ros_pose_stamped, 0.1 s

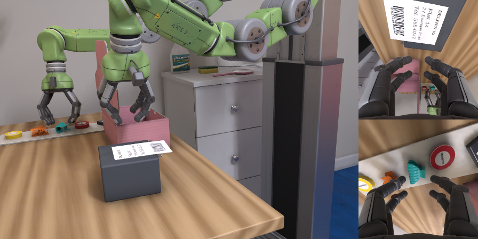R 709 -234 50, 8 19 -98, -90 44 1, 50, tips 18 -33 147, 18 33 147, -18 33 147, -18 -33 147. L 637 174 140, -4 -34 -94, 99 -13 0, 26, tips 18 21 146, 18 -21 146, -18 -21 146, -18 21 146. Base. Camera 876 833 310, -47 -84 -27, -86 50 -5
right_pose: {position: {x: 0.7088, y: -0.2344, z: 0.0498}, orientation: {x: -0.527, y: 0.843, z: 0.059, w: 0.086}}
right_gripper: {position: 0.0504}
right_thumb: {thumb_x: 0.0184, thumb_y: -0.0332, thumb_z: 0.1467}
right_index: {index_x: 0.0184, index_y: 0.0332, index_z: 0.1465}
right_middle: {middle_x: -0.0184, middle_y: 0.0333, middle_z: 0.1465}
right_ring: {ring_x: -0.0184, ring_y: -0.0332, ring_z: 0.1465}
left_pose: {position: {x: 0.6372, y: 0.1744, z: 0.1397}, orientation: {x: 0.741, y: 0.648, z: -0.130, w: 0.115}}
left_gripper: {position: 0.0255}
left_thumb: {thumb_x: 0.0184, thumb_y: 0.0208, thumb_z: 0.1465}
left_index: {index_x: 0.0184, index_y: -0.0207, index_z: 0.1463}
left_middle: {middle_x: -0.0184, middle_y: -0.0207, middle_z: 0.1463}
left_ring: {ring_x: -0.0184, ring_y: 0.0207, ring_z: 0.1463}
base: {forward: 0.0000, left: 0.0000, turn_left: 0.000}

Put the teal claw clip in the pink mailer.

right_pose: {position: {x: 0.7101, y: -0.2353, z: 0.0363}, orientation: {x: -0.527, y: 0.844, z: 0.057, w: 0.087}}
right_gripper: {position: 0.0509}
right_index: {index_x: 0.0184, index_y: 0.0329, index_z: 0.1463}
right_middle: {middle_x: -0.0184, middle_y: 0.0329, middle_z: 0.1463}
right_ring: {ring_x: -0.0184, ring_y: -0.0328, ring_z: 0.1463}
left_pose: {position: {x: 0.6369, y: 0.1744, z: 0.1396}, orientation: {x: 0.741, y: 0.648, z: -0.130, w: 0.115}}
left_gripper: {position: 0.0258}
left_index: {index_x: 0.0184, index_y: -0.0209, index_z: 0.1461}
left_middle: {middle_x: -0.0184, middle_y: -0.0209, middle_z: 0.1461}
left_ring: {ring_x: -0.0184, ring_y: 0.0209, ring_z: 0.1461}
base: {forward: 0.0000, left: 0.0001, turn_left: 0.000}
